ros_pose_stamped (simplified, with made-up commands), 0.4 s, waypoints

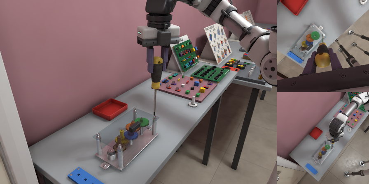R 470 299 1060, 1 -1 -100, -24 -97 0, 31. Base. Camera 12 692 1275, 73 -52 -44, -58 -82 1
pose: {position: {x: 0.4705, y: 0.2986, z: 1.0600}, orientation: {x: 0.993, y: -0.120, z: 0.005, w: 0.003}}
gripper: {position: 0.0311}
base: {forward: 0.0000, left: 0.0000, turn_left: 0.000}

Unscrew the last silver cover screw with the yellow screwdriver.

pose: {position: {x: 0.4726, y: 0.2998, z: 1.0594}, orientation: {x: 0.818, y: -0.575, z: 0.007, w: 0.005}}
gripper: {position: 0.0216}
